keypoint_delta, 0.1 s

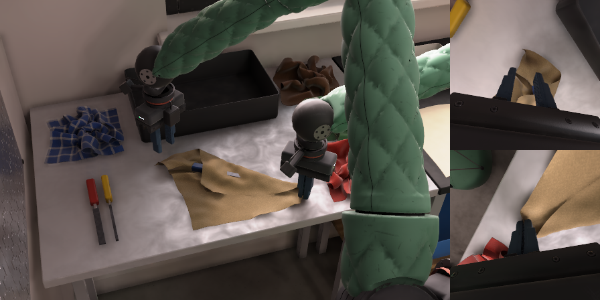R 180 925 914, 0 100 0, -91 0 42, 2. L -143 861 1012, 0 100 0, 64 0 77, 31. Camera 943, 0 66 75, 100 0 0

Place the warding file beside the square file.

R500500500496501502504501498 L493499500501500498497500502
